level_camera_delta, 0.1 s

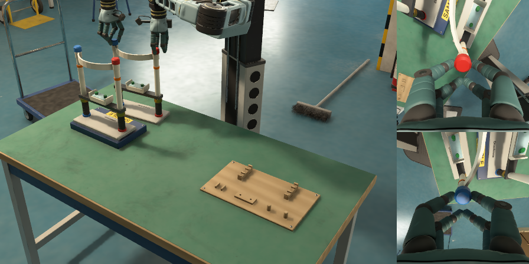R -358 732 1916, 0 100 0, -65 -1 -76, 24, tips 18 -19 130, 19 20 131, -19 6 127, -19 -5 127. L -150 732 1807, 0 100 0, 11 0 99, 24, tips 19 20 131, 19 -20 131, -19 -6 127, -19 5 127. Base. Camera 1787, 0 52 85, 100 0 0

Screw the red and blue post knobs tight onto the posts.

R509500506500571499485t500512496i500481492m500492496r500507496 L495500489500572500486t500487495i500522491m500508495r500492495 B500500500
